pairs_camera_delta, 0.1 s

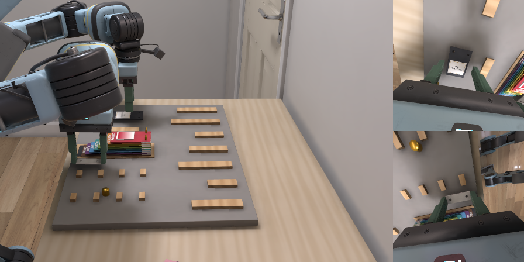R -245 60 1155, -3 91 42, -100 -1 -6, 55. L -183 -79 1391, -2 90 43, 8 43 -90, 65. Base. Camera 1410, 3 -90 -44

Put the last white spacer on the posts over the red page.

R: position x=+12 y=-28 z=-5 rotation rx=+0.4 ry=-8.7 rz=-4.0 grip=-10 | L: position x=+0 y=+0 z=+0
